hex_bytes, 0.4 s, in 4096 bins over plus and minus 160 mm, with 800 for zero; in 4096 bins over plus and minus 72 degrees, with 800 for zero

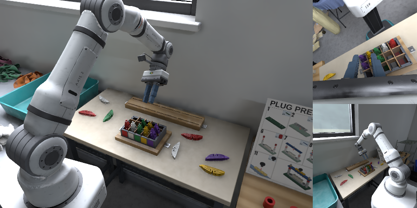R -33 502 756, -27 67 -69, -68 37 63, 26. Base. Camera 688, 0 57 82, 100 0 0

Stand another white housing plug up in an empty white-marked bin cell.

69875C8C27997B6B2FB93800800800
